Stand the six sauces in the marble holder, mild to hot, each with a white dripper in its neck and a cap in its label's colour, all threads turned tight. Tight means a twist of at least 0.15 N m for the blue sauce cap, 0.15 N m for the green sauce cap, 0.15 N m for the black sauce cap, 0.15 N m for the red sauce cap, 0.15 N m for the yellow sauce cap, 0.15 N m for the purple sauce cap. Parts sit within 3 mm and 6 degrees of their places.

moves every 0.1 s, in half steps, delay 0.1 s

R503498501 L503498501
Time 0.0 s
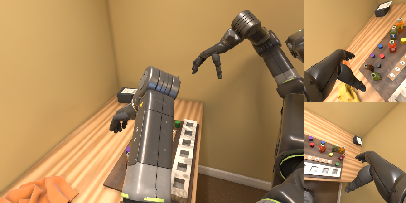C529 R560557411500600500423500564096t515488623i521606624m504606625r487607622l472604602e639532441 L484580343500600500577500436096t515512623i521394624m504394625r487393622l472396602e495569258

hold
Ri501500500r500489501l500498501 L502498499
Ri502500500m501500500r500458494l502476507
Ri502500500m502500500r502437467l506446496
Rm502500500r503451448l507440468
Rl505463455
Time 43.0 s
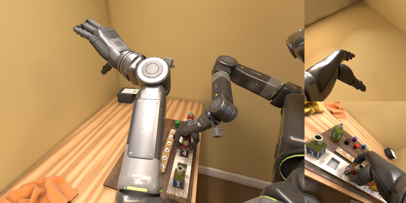C529 R532619365498600501406498534032t515524624i524572625m507572625r490543556l478542551e588556428 L459520363428534560526594478096t515512623i521394624m504394625r487393622l472396602e493571263

Rt500498500i500502500m500502500
Rt500493500i500506500m500506500r500499501l500499501
Rt500492500i500506500r500498504l500500503
Ri500503500r500499503l500499503
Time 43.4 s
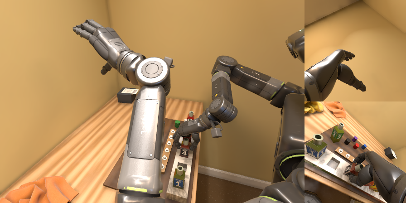C529 R532619365498600501406498534039t515521624i524575625m507575625r490543556l478541551e588556428 L459520363428534560526594478096t515512623i521394624m504394625r487393622l472396602e493571263

Rr500499507l501497504
R503496501l501498504
Rl501499503
R503490501r500500502
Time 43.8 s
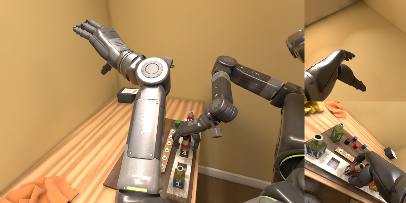C529 R532619365498600501406498534048t515515624i524578625m507579625r490540563l479539556e588556428 L459520363428534560526594478096t515512623i521394624m504394625r487393622l472396602e493571263

R503474501l500500502
R502452499500498500500r500500501
R494422494500494500500
R479406489500484500500
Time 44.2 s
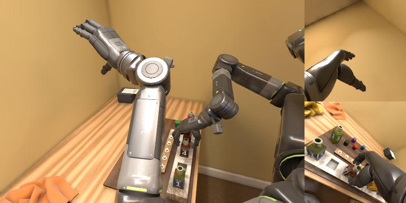C529 R532616365498600501406498534048t515515624i524578625m507579625r490540565l479539559e589554429 L459520363428534560526594478096t515512623i521394624m504394625r487393622l472396602e493571263

R442424470502460499500e493480485
R407458451502434499500e469508472
R387484440501418497500
R382498440499416498500
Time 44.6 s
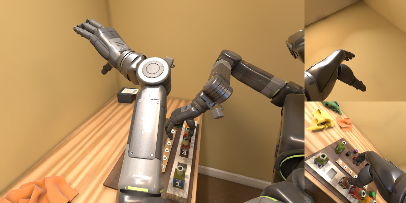C529 R521600359499600501400499507048t515515624i524578625m507579625r490540566l478539559e587550425 L460520363428534560526594478096t515512623i521394624m504394625r487393622l472396602e493571264

R390512442500422500500e435556439
R399522444498426501500e439544427
R424528455498442501500e448542429
R448534473499462503500e463544447
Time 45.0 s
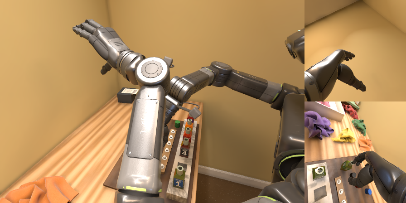C529 R497602347501600501413502451048t515515624i524578625m507579625r490541566l478539559e575559413 L459520363428534560526594478096t515512623i521394624m504394625r487393622l472396602e493571264

R475528485499480503500
hold
R502500499498498501500
hold
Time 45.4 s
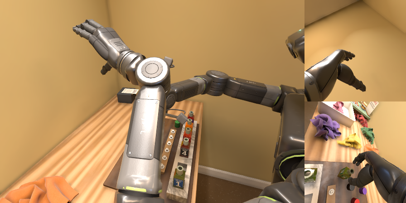C529 R490607343501600501423501436048t515515624i524578625m507579625r490541566l478539559e570565406 L459520363428534560526594478096t515512623i521394624m504394625r487393622l472396602e493571264

hold
R502516499501498502500
R500534500499496503500
R503544501
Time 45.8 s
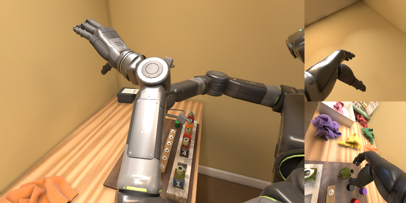C529 R490608343500600501423500436048t515515624i524578625m507579625r490541566l478539559e570566406 L459520363428534560526594478096t515512623i521394624m504394625r487393622l472396602e493571264

R503544501
R503540501
R503532501t500503500i500497500m500498500
R503520501500500500500i500499500m500499500
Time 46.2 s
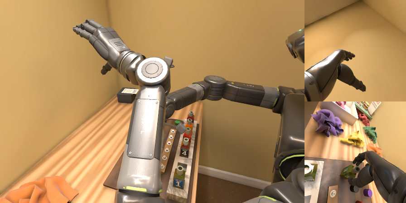C529 R489617343500600500424500435048t515515624i524578625m507579625r490541566l478539559e570572407 L459520363428534560526594478096t515512623i521394624m504394625r487393622l472396602e493571264

R503510501t501511499i499495500m500495499r500500499l501501499
Rt500503500i500497500m500496500r500500501l501500500
Rt500508499i500495499m500496499r500500499
Rt501515497i499492499m499493499r500500497l500500498
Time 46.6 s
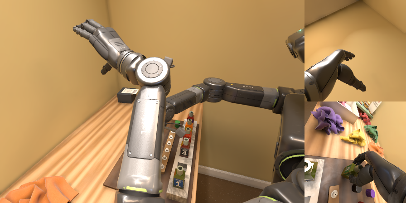C529 R489621343500600500424500435037t516522624i523574625m507574625r490541565l479539559e570574407 L459520363428534560526594478096t515512623i521394624m504394625r487393622l472396602e493571264

Rt500498501i500501501m500500501r500500501l500500501
Rt499494501i500502501m500502501r500500502l500500501
Rt500506499i500497499m500498499r500500501l500500501
Rt501519496i499491498m500492498r500500497l500500498
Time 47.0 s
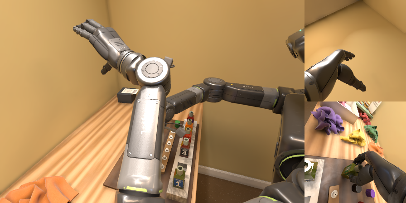C529 R489621343500600500424500435037t515521624i523573626m506573625r490540566l479539559e570574407 L459520363428534560526594478096t515512623i521394624m504394625r487393622l472396602e493571264

Rt502527492i499488497m500488496l501500497
R504498500t502523493i499488498r500500497
R509488499500504500500t502523493i499487497m499488496r500500497l501501497
R517468501500512500500r500500497e506468510
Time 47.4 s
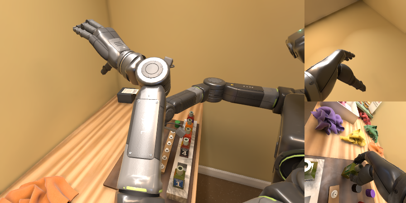C529 R489621343500600500424500435030t515526624i523571625m507571624r490540563l479539557e570574407 L459520363428534560526594478096t515512623i521394624m504394625r487393622l472396602e493571264

R536452506500528500500m499488497r500500497l500500498e517452527
R563448511500548500500r500500497l500500498e528450542
R583452513500564500500e532452541
R593456514500574500500r500501498l500501498e525454527
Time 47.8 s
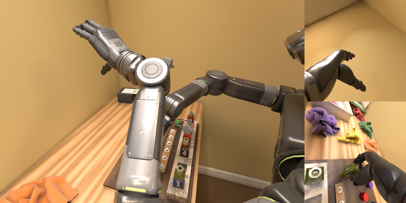C529 R497614344500600500413500451030t515525624i524571625m506571625r490540559l479540554e573566413 L459520363428534560526594478096t515512623i521394624m504394625r487393622l472396602e493571264

R597466514500578500500e520452514
R597480514499580498500e512450497
R590492513499576498500r500501499l500501499e505454485
R569506510502556499500
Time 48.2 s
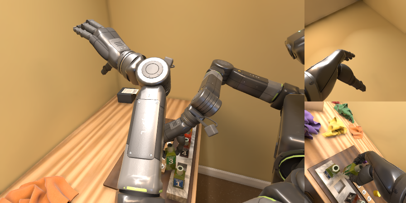C529 R516607347499600499400499503030t515525624i524571625m506571625r490541558l479541552e578556417 L459520363428534560526594478096t515512623i521394624m504394625r487393622l472396602e493571264

R544518506502534499500
R521514504501516497500r499501499
R508506502501506497500
hold
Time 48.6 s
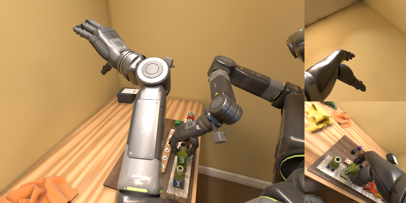C529 R526609349499600500405499532030t515525624i524571625m506571625r490542557l478541551e578553415 L459520363428534560526594478096t515512623i521394624m504394625r487393622l472396602e493571263

hold
hold
hold
hold
